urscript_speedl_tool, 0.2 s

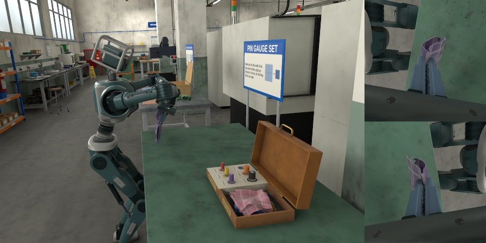R -158 462 1725, -47 88 -7, -87 -47 -15, 3. L -187 462 1941, -46 88 -6, 87 47 13, 3. Base. Camera 634, -1 26 97, 100 5 0

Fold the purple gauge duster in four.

speedl(in_tool([0.000, 0.000, 0.000, 0.00, 0.00, 0.00]), a=5) # right
rq_move(242) # right
speedl(in_tool([0.000, 0.000, 0.000, 0.00, 0.00, 0.00]), a=5) # left
rq_move(245) # left
set_base([0.000, 0.000, 0.00])
